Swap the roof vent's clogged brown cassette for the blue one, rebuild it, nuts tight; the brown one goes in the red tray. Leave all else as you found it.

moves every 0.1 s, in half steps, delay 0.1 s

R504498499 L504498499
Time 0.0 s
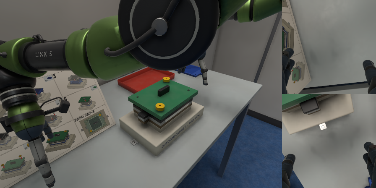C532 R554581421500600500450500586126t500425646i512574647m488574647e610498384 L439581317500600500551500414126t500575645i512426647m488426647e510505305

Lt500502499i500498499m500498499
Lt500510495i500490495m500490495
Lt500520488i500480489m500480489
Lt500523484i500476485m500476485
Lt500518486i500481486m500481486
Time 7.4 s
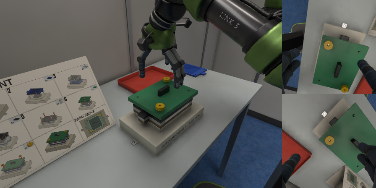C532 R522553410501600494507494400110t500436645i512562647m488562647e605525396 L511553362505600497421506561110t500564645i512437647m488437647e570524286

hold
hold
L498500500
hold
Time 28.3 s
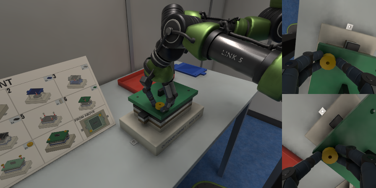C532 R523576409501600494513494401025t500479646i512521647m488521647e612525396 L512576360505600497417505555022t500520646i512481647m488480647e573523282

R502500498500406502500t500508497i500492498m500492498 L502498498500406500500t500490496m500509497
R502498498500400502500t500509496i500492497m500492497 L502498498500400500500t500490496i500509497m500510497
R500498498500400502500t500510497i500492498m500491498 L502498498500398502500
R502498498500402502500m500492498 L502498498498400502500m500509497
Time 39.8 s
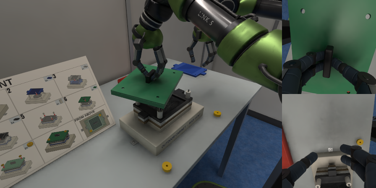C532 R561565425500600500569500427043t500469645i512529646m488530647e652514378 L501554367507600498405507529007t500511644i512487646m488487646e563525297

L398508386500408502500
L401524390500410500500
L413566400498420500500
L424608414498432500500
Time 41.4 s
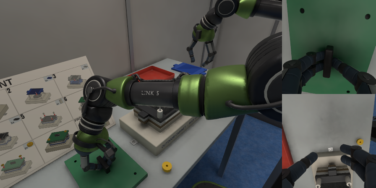C532 R561565425500600500569500427043t500469645i512529646m488530647e652514378 L467607329507600506428509431007t500511644i512487646m488487646e550524303

R502500500
Lt500473484i500527486
L502502500t500485493i500514494m500514494
Lt500499500i500501500m500501500
Lt500501500i500499500m500499500
Lt500502500i500497500m500497500
L502488498t500503500i500496500m500496500
L502464498t500508500i500492500m500492500
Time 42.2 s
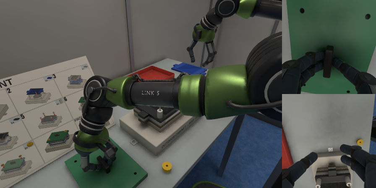C532 R561566426500600500569500427043t500469645i512529646m488530647e652514378 L467607329507600506428509431013t500514645i512484647m488484647e551524303

L502428500t500518500i500485500m500485500
L502392500t500524501i500479500m500479500
L502362500t500527501i500475500m500474500
L502338500500502500500t500527500i500473500m500473500
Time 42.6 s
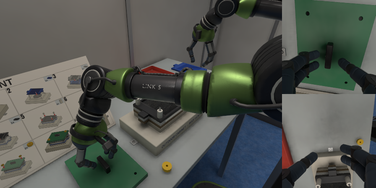C532 R561566426500600500569500427043t500469645i512529646m488530647e652514378 L467598329506600506428509431042t500530645i512471647m488471647e553525302

L509330506500508500500t500527500i500472500m500472500
L522334518500518502500t500527499i500472499m500472499
L544364543500536502500t500525496i500475495m500473494
L570414571501558504500t500521493i500479493m500479493
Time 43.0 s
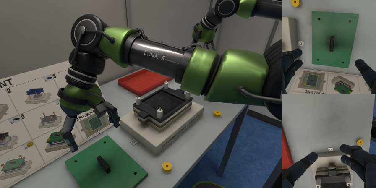C532 R561565426500600500569500427043t500469645i512529646m488530647e652514378 L468569331505600506424508435120t500569646i512432647m488432647e555525301

L590458596501578506500i500487494
L602484608501588506500m500494497
L607494611501590508500
L607498611501592506500
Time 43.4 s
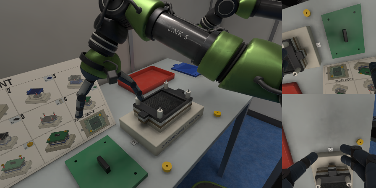C532 R561566426500600500569500427043t500469645i512529646m488530647e652514378 L480561343505600504406506466126t500585640i512417641m488416641e561525298

L607500613501592506500
L606500613501592504500
L606502613501592504500
L606502613501592504500
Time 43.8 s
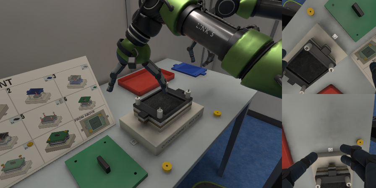C532 R561565426500600500569500427043t500469645i512529646m488530647e652514378 L497561362502600501401502516126t500585639i512416640m488415640e566525293

L600518606501586504500
L590546596500578502500
L568580571500558500500
L542602543502536500500
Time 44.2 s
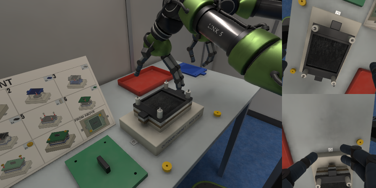C532 R561565426500600500569500427043t500469645i512529646m488530647e652514378 L513563379500600500420500561126t500585639i512416640m488415640e565525293

L520610519
L507604505
L502588500
L500570498
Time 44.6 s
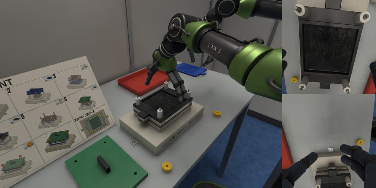C532 R561565426500600500569500427043t500469645i512529646m488530647e652514378 L518581385500600500431500572126t500585639i512416640m488415640e565525293

L500548498
L500528498
hold
hold
